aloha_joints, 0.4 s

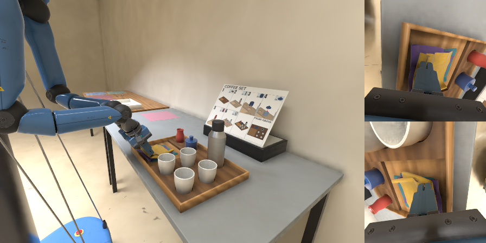R joints -9 -17 105 -4 -59 -83, 433 -169 864, 49 3 -87, -87 -6 -50, 2. L joints -51 3 86 -25 -71 -32, 428 -67 864, 50 2 -86, 86 5 50, 2. Torso joints 798. Base. Camera 173 -849 1233, 51 81 -30, 85 -53 2
[-0.883, 0.049, 1.497, -0.439, -1.241, -0.550, 0.02, -0.165, -0.296, 1.840, -0.064, -1.028, -1.455, 0.02, 0.798, 0.000, 0.000, 0.000]

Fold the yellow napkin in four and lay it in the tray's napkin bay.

[-0.882, 0.050, 1.497, -0.440, -1.241, -0.550, 0.23, -0.163, -0.296, 1.839, -0.061, -1.027, -1.460, 0.23, 0.798, 0.000, 0.000, 0.000]
